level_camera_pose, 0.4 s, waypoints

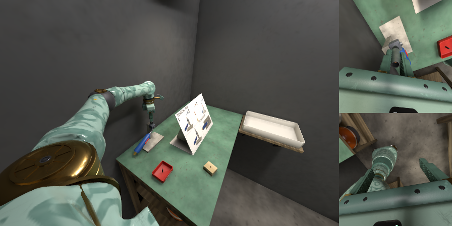R 386 267 -100, 0 100 0, 67 0 -74, 110. L -123 441 653, 1 100 1, 28 1 -96, 20. Base. Head 48 31. Camera 1504, 0 52 85, 100 0 0
R596567225500600500567500426110 L469610413501600501528501404020 B500500500 E500500

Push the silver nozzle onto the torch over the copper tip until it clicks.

L469611413501600500528500404000
